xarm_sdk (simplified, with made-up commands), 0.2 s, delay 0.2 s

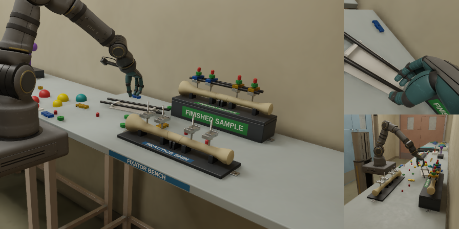R 515 -37 85, -1 0 -100, 100 5 -1, 20, tips 13 23 104, 20 56 105, 6 56 105. Base. Camera -409 -929 423, 76 57 -31, 62 -78 7
arm.set_servo_cartesian([514.6, -37.1, 85.1, -179.6, 0.2, 93.0])
arm.set_gripper_position(214)
arm.move_thumb(12.7, 22.8, 104.2)
arm.move_index(19.9, 55.6, 105.0)
arm.move_middle(5.6, 55.8, 105.0)
base.move(0.0, 0.0, 0.0)

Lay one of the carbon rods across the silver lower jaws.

arm.set_servo_cartesian([537.8, -5.7, 47.8, -180.0, 0.2, 106.7])
arm.set_gripper_position(216)
arm.move_thumb(13.0, 22.3, 104.3)
arm.move_index(19.8, 55.7, 105.0)
arm.move_middle(5.6, 55.7, 105.0)
base.move(0.0, -0.1, 0.0)
